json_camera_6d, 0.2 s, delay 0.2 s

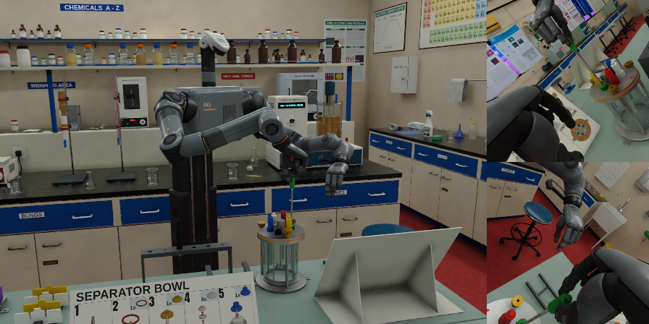R 172 55 1474, 2 98 20, 86 -11 50, 4, tips 17 32 123, 25 59 124, 6 45 63, -14 43 57. L 340 123 1646, -11 99 -13, 34 16 93, 19, tips 16 -22 123, 26 -71 125, 6 -44 74, -13 -41 66. Base. Camera 730, -2 -98 -20
{"right": {"position": [0.172, 0.055, 1.474], "rotation": [-0.511, -0.160, 0.845, 0.860, -0.113, 0.498], "gripper": 0.004, "thumb": [0.017, 0.032, 0.123], "index": [0.025, 0.059, 0.124], "middle": [0.006, 0.045, 0.063], "ring": [-0.014, 0.043, 0.057]}, "left": {"position": [0.340, 0.123, 1.646], "rotation": [-0.935, -0.057, 0.350, 0.337, 0.163, 0.927], "gripper": 0.019, "thumb": [0.016, -0.022, 0.123], "index": [0.026, -0.071, 0.125], "middle": [0.006, -0.044, 0.074], "ring": [-0.013, -0.041, 0.066]}, "base": [0.000, 0.000, 0.000]}

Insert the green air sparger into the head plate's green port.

{"right": {"position": [0.172, 0.063, 1.476], "rotation": [-0.511, -0.160, 0.845, 0.860, -0.113, 0.498], "gripper": 0.000, "thumb": [0.022, 0.051, 0.117], "index": [0.023, 0.040, 0.116], "middle": [0.006, 0.045, 0.063], "ring": [-0.013, 0.042, 0.057]}, "left": {"position": [0.340, 0.123, 1.647], "rotation": [-0.935, -0.057, 0.350, 0.337, 0.162, 0.927], "gripper": 0.019, "thumb": [0.017, -0.022, 0.123], "index": [0.026, -0.071, 0.125], "middle": [0.006, -0.044, 0.074], "ring": [-0.013, -0.041, 0.066]}, "base": [0.000, 0.000, 0.000]}
